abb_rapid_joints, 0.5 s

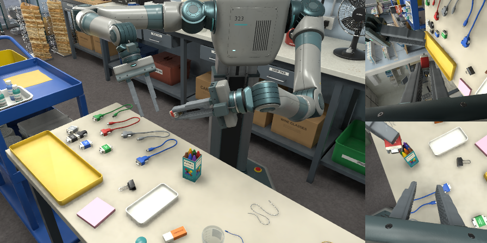R joints 44 91 -40 130 -91 60 32, 502 -405 180, 46 30 -84, 21 -95 -23, 41. L joints 55 -9 -41 74 -93 73 -143, 578 -311 215, -25 -91 -33, 17 30 -94, 15. Torso joints 741. Camera 1348 -317 680, -84 2 -54, 3 100 0
T_ROB_R: MoveAbsJ [44.0,90.6,-40.0,129.9,-91.4,59.9,31.9], vmax, fine, tool0;
T_ROB_R: g_MoveTo 40.9;
T_ROB_L: MoveAbsJ [55.3,-9.3,-40.7,74.3,-93.3,72.5,-142.9], vmax, fine, tool0;
T_ROB_L: g_MoveTo 14.9;
Set_torso [741.3];

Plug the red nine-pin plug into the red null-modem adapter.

T_ROB_R: MoveAbsJ [39.9,98.9,-44.4,132.0,-98.3,61.2,53.7], vmax, fine, tool0;
T_ROB_L: g_MoveTo 0.0;
